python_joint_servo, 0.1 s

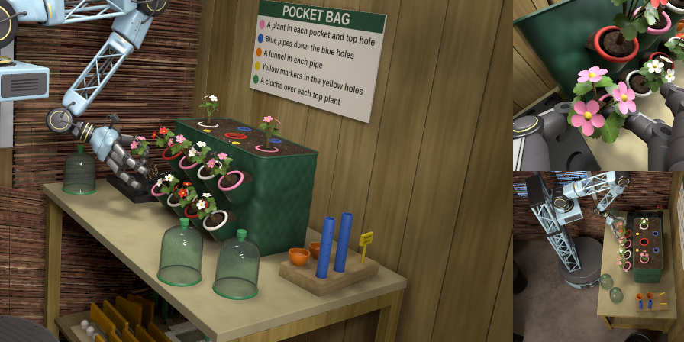R joints 15 73 11 143 44 -102 128, 481 -205 165, 56 -75 -35, -82 -45 -35, 7, tips 0 -17 158, 30 94 176, 0 13 160, -30 95 177. Torso joints 610. Camera -953 -1411 682, 84 47 -27, 52 -85 11
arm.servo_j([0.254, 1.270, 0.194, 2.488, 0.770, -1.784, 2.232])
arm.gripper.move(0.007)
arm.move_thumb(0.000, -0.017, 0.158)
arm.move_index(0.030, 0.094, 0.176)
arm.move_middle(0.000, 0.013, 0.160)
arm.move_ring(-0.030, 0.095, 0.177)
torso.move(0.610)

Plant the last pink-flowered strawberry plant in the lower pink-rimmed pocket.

arm.servo_j([0.235, 1.314, 0.109, 2.482, 0.769, -1.806, 2.400])
arm.gripper.move(0.000)
arm.move_thumb(0.000, -0.014, 0.156)
arm.move_middle(0.000, 0.007, 0.158)
